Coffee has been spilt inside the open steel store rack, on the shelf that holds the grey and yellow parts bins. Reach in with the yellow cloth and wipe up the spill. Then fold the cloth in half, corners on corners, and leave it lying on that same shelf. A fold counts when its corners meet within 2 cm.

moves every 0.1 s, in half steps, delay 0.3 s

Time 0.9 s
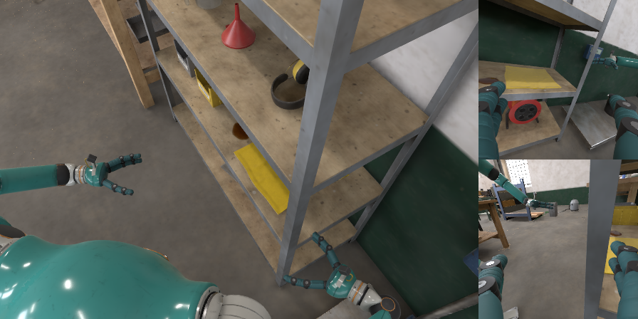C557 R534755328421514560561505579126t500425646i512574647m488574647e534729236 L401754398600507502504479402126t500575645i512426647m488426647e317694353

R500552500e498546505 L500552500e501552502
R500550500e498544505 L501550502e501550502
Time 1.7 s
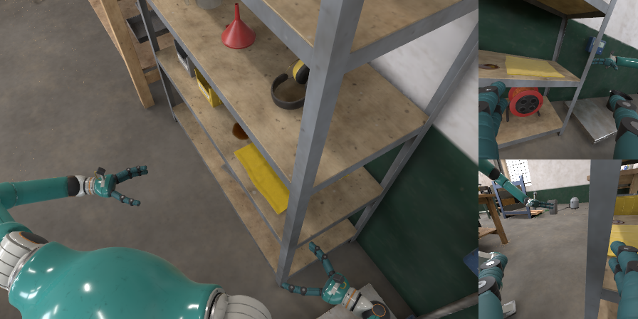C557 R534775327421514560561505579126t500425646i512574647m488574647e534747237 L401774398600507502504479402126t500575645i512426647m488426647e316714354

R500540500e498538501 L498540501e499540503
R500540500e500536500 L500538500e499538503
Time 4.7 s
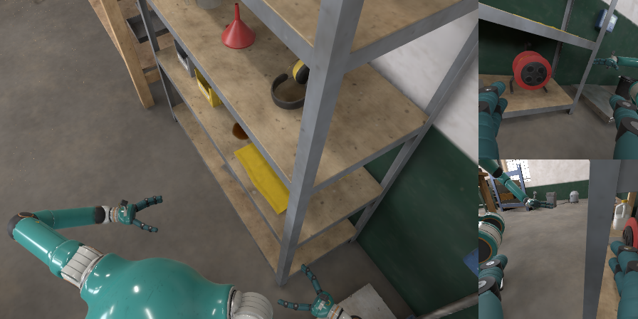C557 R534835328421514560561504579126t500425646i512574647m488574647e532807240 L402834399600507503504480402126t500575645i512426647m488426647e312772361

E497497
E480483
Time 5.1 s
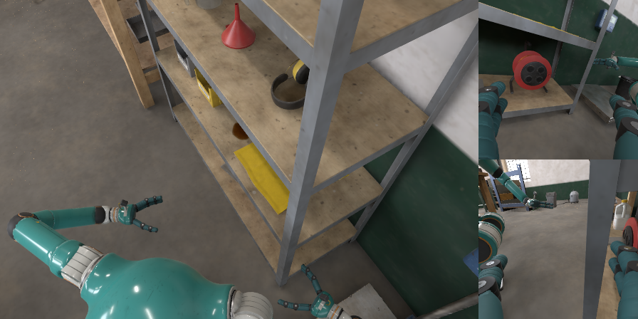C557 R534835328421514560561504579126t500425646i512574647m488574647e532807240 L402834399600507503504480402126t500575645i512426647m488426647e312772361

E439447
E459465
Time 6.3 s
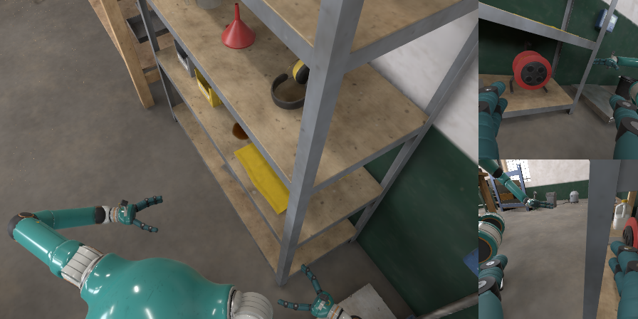C557 R534835328421514560561504579126t500425646i512574647m488574647e532807240 L402834399600507503504480402126t500575645i512426647m488426647e312772361

R572470534478506484500t500507500i500489500m500489500 L572442534500474520500t500493500i500511500m500511500
R571468539478506484500t500506500i500489500m500489500 L573442535501474519500t500495500i500511500m500511500
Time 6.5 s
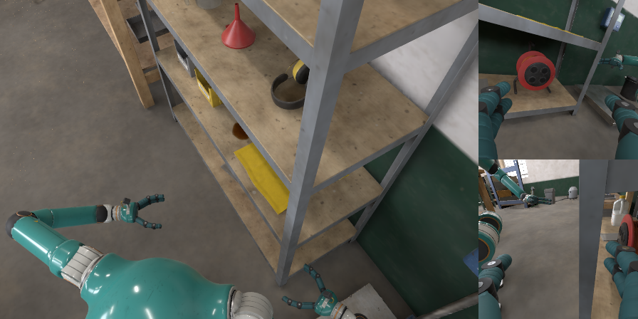C557 R537834329422517560561505579120t500431646i512568647m488568647e535806240 L405832400599509507508480402121t500569646i512432647m488432647e312770361

R567464543479506485500t500505500i500488500m500488500 L572444534503474520500t500495500i500511500m500511500
R563460545482506486500t500506500i500489500m500489500 L574446533501474522500t500494500i500511500m500511500
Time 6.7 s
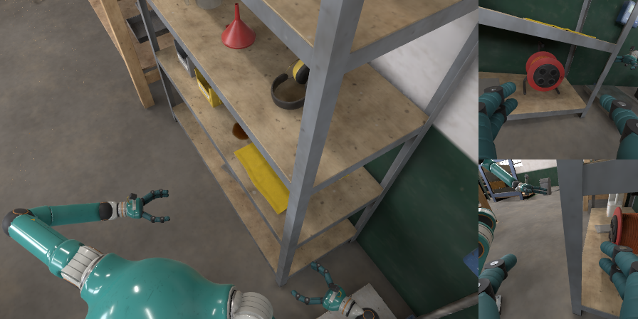C557 R545832332424526560563508577107t500437646i512561647m488561647e541803242 L412826404597516515518482403106t500562646i512439647m488439647e311766362

R557456547485508483500t500507500i500489500m500489500 L573446531500474520500t500493500i500511500m500511500
R554452550487510482500t500508500i500488500m500488500 L571446535501474519500t500492500i500511500m500511500e557622513
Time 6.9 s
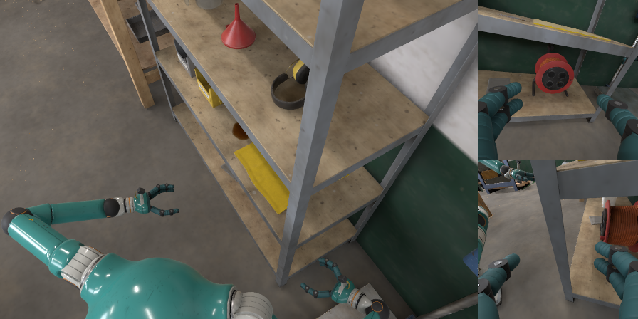C557 R554828337428538558566511574093t500442646i512553647m488553647e548798245 L422819409593524527531485406094t500558646i512447647m488447647e311765362

R553448548491512482500t500509500i500488500m500488500 L572446536503472520500t500491500i500512500m500512500e584604547
R550446545499514481500t500509500i500488500m500488500 L575444537501472522500t500491500i500512500m500512500e610580575
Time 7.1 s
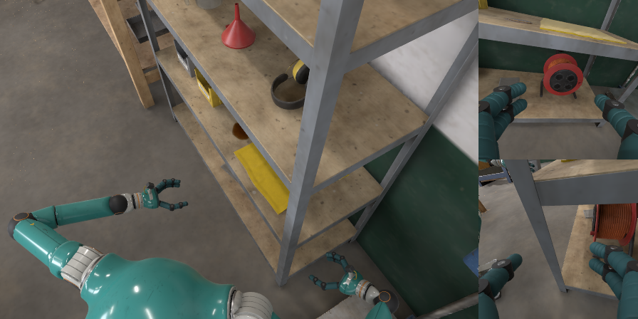C557 R560825341430543557567512573086t500445646i512548647m488548647e555794249 L428814412589530534539487409087t500556646i512452647m488452647e312773361

R545442541503518480500t500509500i500488500m500488500 L575444537501472522500t500491500i500512500m500512500e629554591
R541440542507522480500t500509500i500495500m500495500 L576444536501472522500t500491500i500512500m500512500e641524597
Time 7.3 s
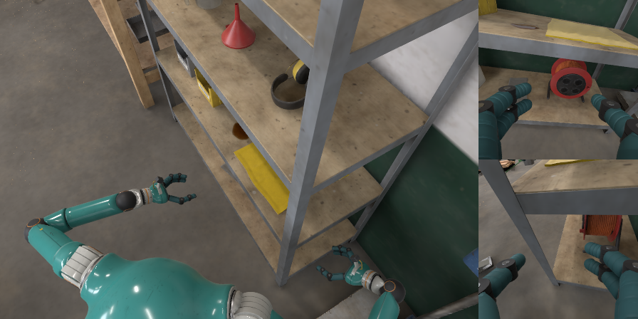C557 R566819346436551557571511570075t500449646i512541647m488541647e560789252 L435808416583535542548490413076t500551646i512458647m488458647e318786362

R535440541510522480500t500511500i500495500m500495500 L576444536502472523500t500489500i500506500m500506500
R528440541513522483500t500512500i500497500m500497500 L577444537502472523500t500488500i500505500m500505500
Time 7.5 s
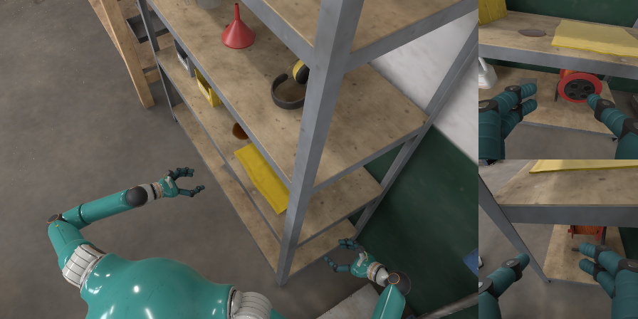C557 R573812353444557561576505565060t500456646i512533647m488533647e564785255 L445801421573542553560496420061t500545646i512467647m488467647e329795370

R522440546515524487500t500506500i500498500m500498500 L575452537503474520500t500488500
R515436551516524488500t500508498i500492498m500492498 L573462535501476519500t500498499i500504499m500504499
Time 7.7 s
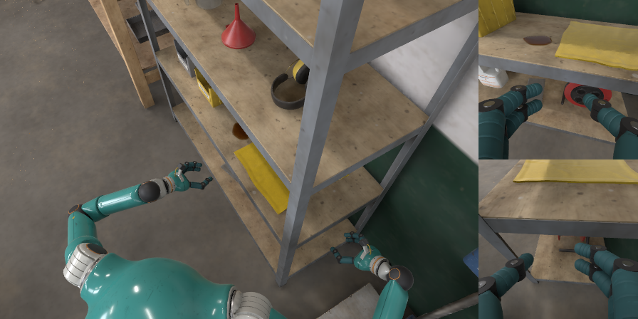C557 R577806358454559567581497558051t500461646i512528647m488528647e565782256 L453795426564547561568501427049t500539646i512474647m488474647e345798381

R510432557517524493500t500505500i500499500m500499500 L572478534500480517500t500492497i500508498m500508498e615460534
R506432562518524497500t500508498i500494499m500494499 L571492532501484514500t500497499i500501499m500501499e598464522
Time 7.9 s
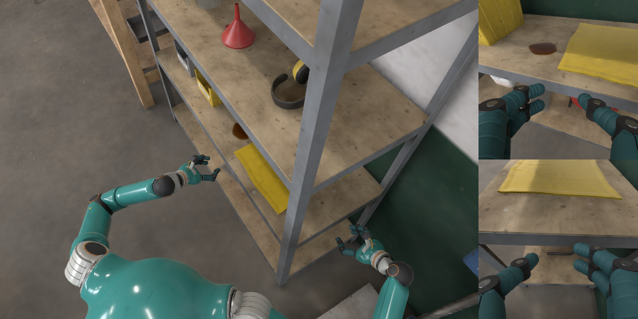C557 R580799362463558573585489551042t500468646i512527647m488527647e566780256 L461789430554551567575507434040t500532646i512476647m488476647e362797390

R499448573513520500500t500500501i500502501m500502501 L560504530500488510500t500490498i500504499m500504499e576476509
R493472582506512501500t500500501 L552512526499492506500t500488497i500506498m500506498e558484502
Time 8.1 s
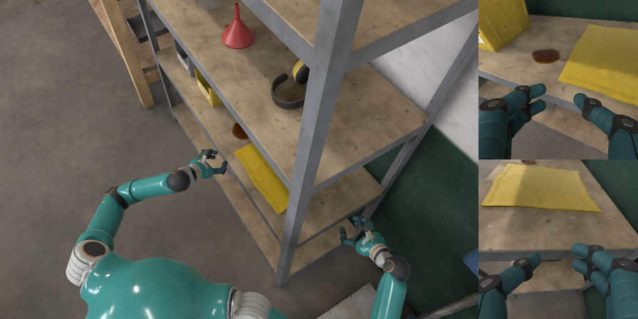C557 R582792368473555579589483543035t500471645i512524646m488524646e567779257 L469785434544555571580513441035t500529646i512477647m488477647e377793396

R487498590498504501500t500498501 L541518522499494506500t500500501i500497501m500497501
R479518595492498503500 L535522517
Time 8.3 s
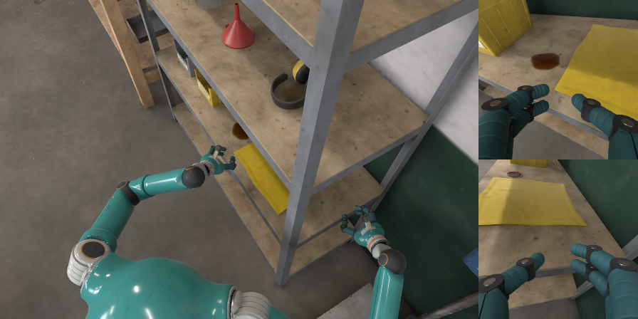C557 R583786374479551583591481536032t500474645i512523646m488523646e569777259 L475785437539556573582516445028t500526644i512481646m488481646e388789398

R477526597491496504500i500501500m500501500 L531522515498500501500
R479528595491496504500 L529522516498498501500
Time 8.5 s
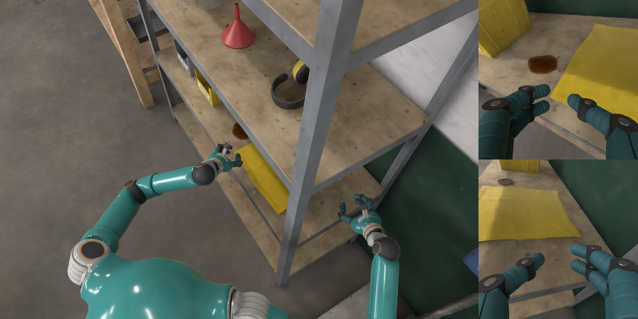C557 R582783385483550585593480531033t500474646i512524647m488524647e572774264 L481787441534558574583518448018t500518643i512483645m488483645e394787399

R482526583491498502500 L525520514
R487520567493498500500 L520516510
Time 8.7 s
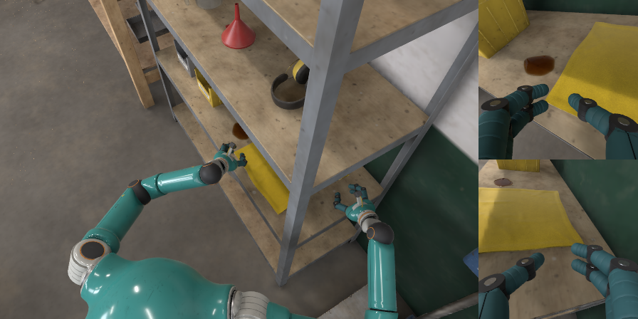C557 R579785396481552583593483533034t500474646i512524647m488524647e575769273 L485789443532559574584519448027t500522645i512479646m488479646e398786398

R489518556494498502500 L516512508498500501500
R491516549496498501500 L515510507
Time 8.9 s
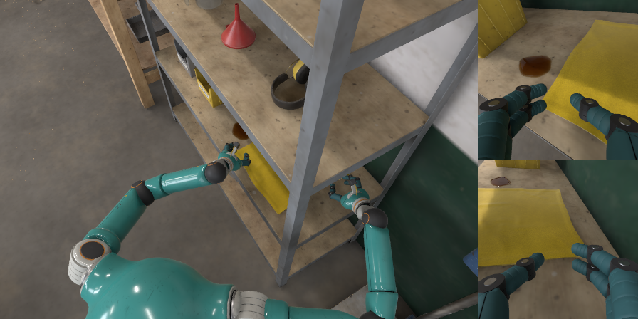C557 R577788406479555581593486534034t500473646i512525647m488525647e578763283 L488792444531559574584519449029t500524645i512478647m488478647e401786397

R493512540496498501500 L512508506
R493510528 L510506503
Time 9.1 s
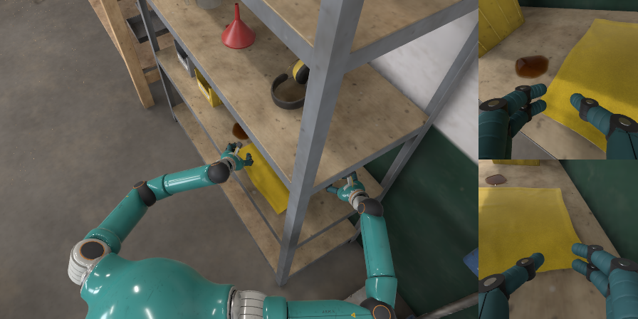C557 R575790413478557579593487535035t500473646i512525647m488525647e578758291 L490793445531560574584519449029t500524645i512477647m488477647e403787397

hold
R500502503
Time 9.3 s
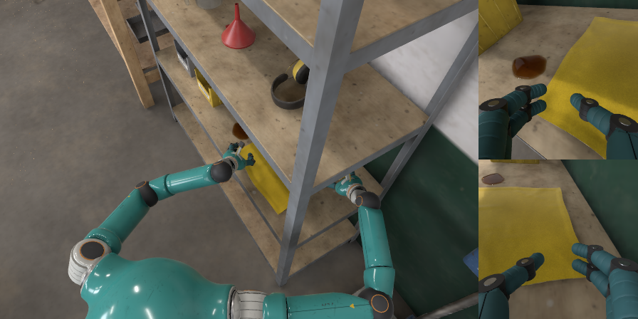C557 R574792418477558578592487536035t500473646i512525647m488525647e578758297 L492795446531560574584519449029t500524645i512477647m488477647e405786397

hold
hold
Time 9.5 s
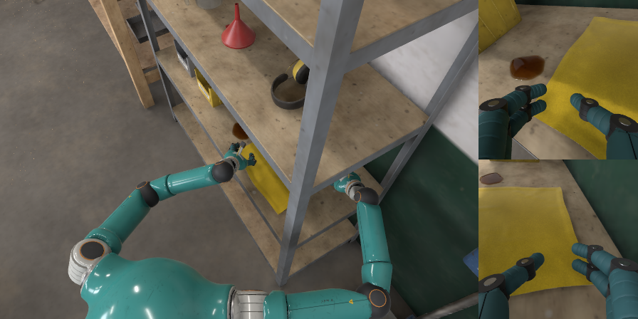C557 R574793421476559577592488537035t500473646i512525647m488525647e578760301 L493795446531560574584519449029t500524645i512477647m488477647e406786396

R500502500 L500502503500498500500
R500506500 L502504506
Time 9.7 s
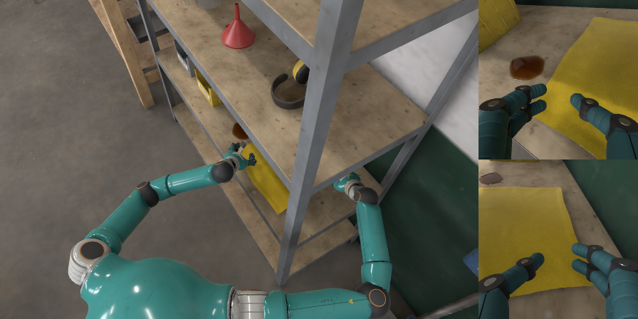C557 R574793421477559578592488537035t500473646i512525647m488525647e578760301 L492795446531560574584519449029t500524645i512477647m488477647e406786396

R500510500 L503506508499498498500
R500510503 L503506508498498497500
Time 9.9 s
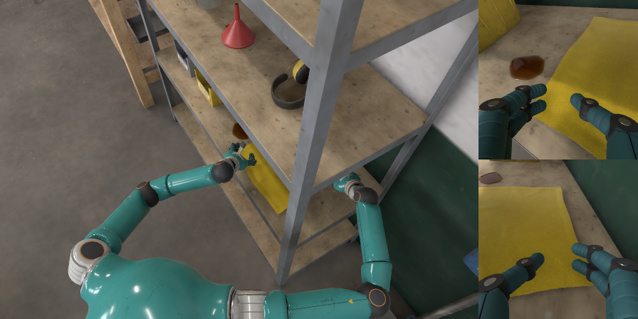C557 R574793421477559577592488537035t500473646i512525647m488525647e578760301 L492795446531560574584519449029t500524645i512477647m488477647e406786396

R500510503 L503508508
R500510503e500500503 L506508508500498497500
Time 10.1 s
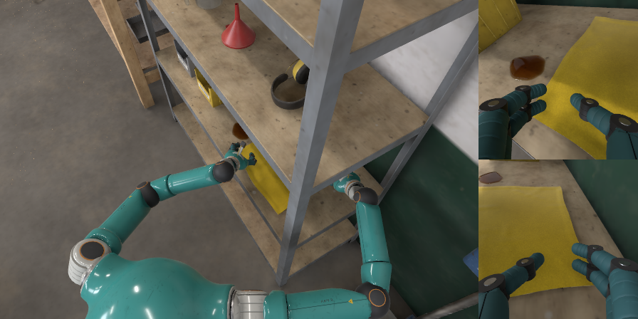C557 R574793421477559578592488537035t500473646i512525647m488525647e578760301 L493796447530560574584519450030t500524645i512477647m488477647e406786396

R501512502 L505508506500498497500
R501510502 L501508504
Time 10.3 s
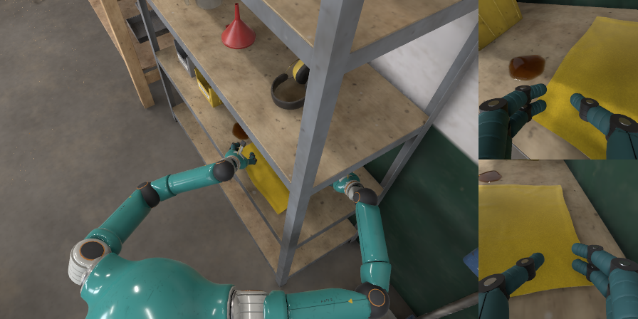C557 R574795421477559578592488537035t500473646i512525647m488525647e578761301 L493796448530561574585518451030t500524645i512477647m488477647e406787396

R500512500 L500510500
R500510500 L500510500
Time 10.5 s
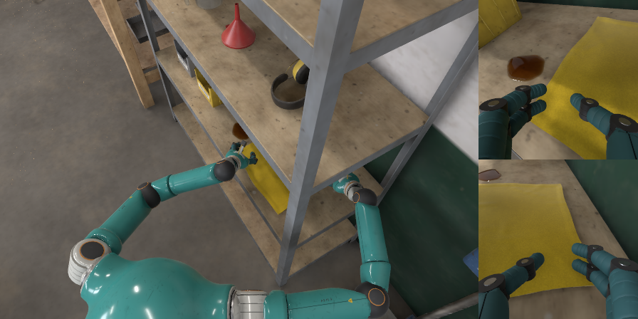C557 R574796421477559577592488537035t500473646i512525647m488525647e578761302 L493797449530560574585517451030t500524645i512477647m488477647e407787396

R500510500 L500512500
R500512500 L500512500e496500501
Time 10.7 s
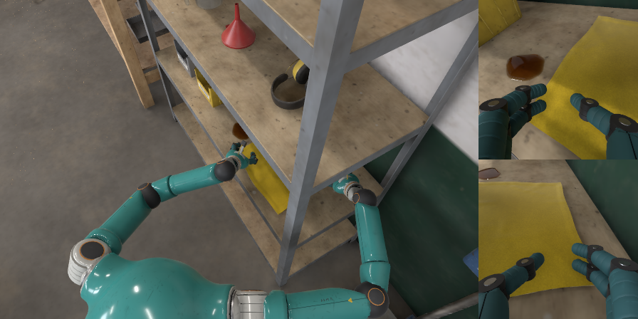C557 R574797421477559578592488537035t500473646i512525647m488525647e578762302 L493798449530560574586517451030t500524645i512477647m488477647e407787395

R500512500 L500512500
R500510500 L500510500
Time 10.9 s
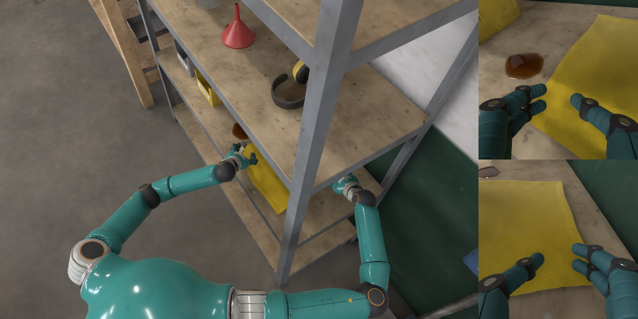C557 R574798421477559578592488537035t500473646i512525647m488525647e578763302 L494799449530560574586517451030t500524645i512477647m488477647e407788395

R500510500 L499512498
R500512500 L500512500
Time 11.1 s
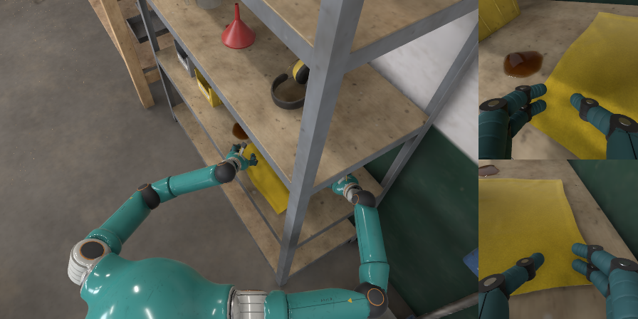C557 R574800421477559578592488537035t500473646i512525647m488525647e578763302 L494801449530560574586516451030t500524645i512477647m488477647e406788395

R500512500 L500512500
R500500500 L500500500
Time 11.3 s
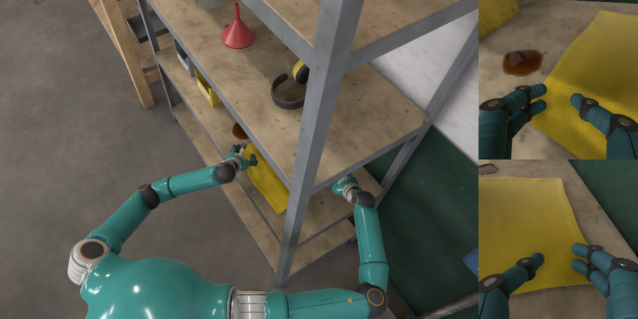C557 R574801421477559578592488537035t500473646i512525647m488525647e578764302 L494802449530560574586517451030t500524645i512477647m488477647e406788395

hold
hold
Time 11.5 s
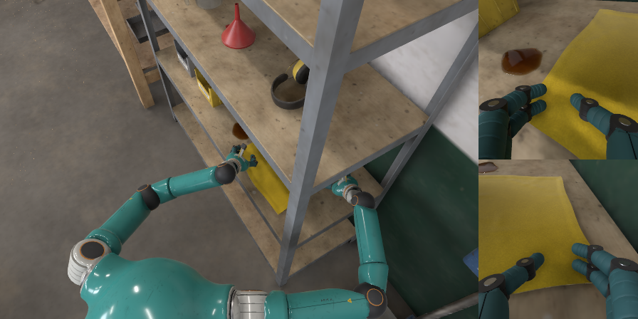C557 R574802421477559578592488537035t500473646i512525647m488525647e577765302 L494803449530560574586517451029t500524645i512477647m488477646e406789395

hold
hold
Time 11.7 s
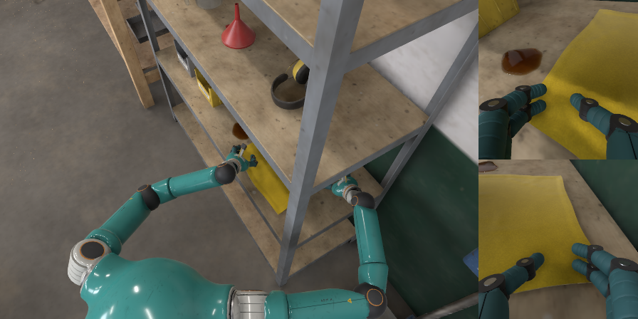C557 R574802421477559578592488537035t500473646i512525647m488525647e577765302 L493802449530560574586517451030t500524645i512477647m488477646e406789395

hold
Lm500499500
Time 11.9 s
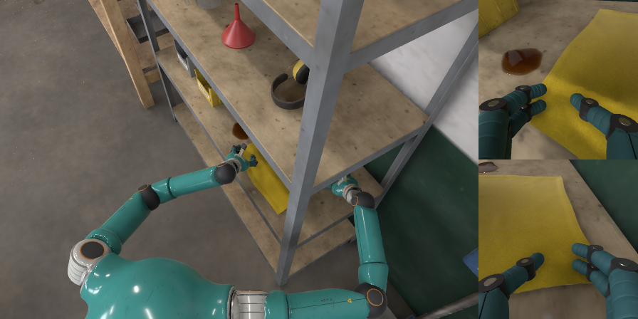C557 R574802421477559578592488537035t500473646i512525647m488525647e577765302 L493802449530560574586517451030t500524645i512477647m488477646e406789395

R500502500
R498508501
